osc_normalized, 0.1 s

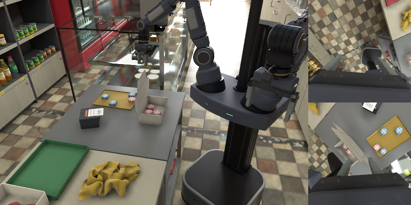R 215 -537 1024, 20 8 -98, -6 -99 -10, 54. L 463 323 1209, 0 0 -100, 0 -100 0, 110. Base. Camera 1152 550 1661, -57 -61 -54, -72 70 -3

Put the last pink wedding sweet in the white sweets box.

[0.017, -0.103, -0.082, -0.053, 0.009, 0.091, 0.01, 0.000, 0.000, 0.000, 0.000, 0.000, 0.000, -1.00, 0.000, 0.000, 0.000]
